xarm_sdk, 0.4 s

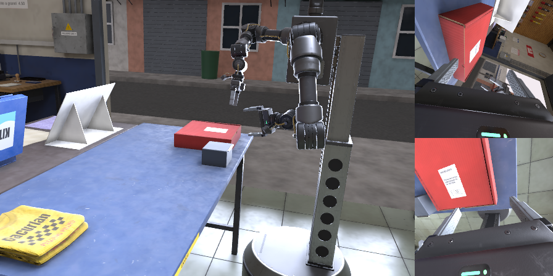R 426 -140 990, 6 23 -97, 5 -97 -23, 110. L 289 108 954, 92 -33 -23, 25 2 97, 110. Base. Camera 11 1652 1331, 28 -92 -28, -95 -31 4
right.set_servo_cartesian([426.3, -139.7, 990.3, -166.9, -4.1, 2.2])
right.set_gripper_position(850)
left.set_servo_cartesian([289.4, 108.4, 953.9, 103.3, 5.5, 71.8])
left.set_gripper_position(846)
base.move(0.0, 0.0, 0.0)

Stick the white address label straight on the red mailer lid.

right.set_servo_cartesian([409.5, -197.8, 1002.4, -162.6, -6.2, 1.4])
left.set_servo_cartesian([281.1, 132.0, 959.3, 103.2, 5.4, 71.8])
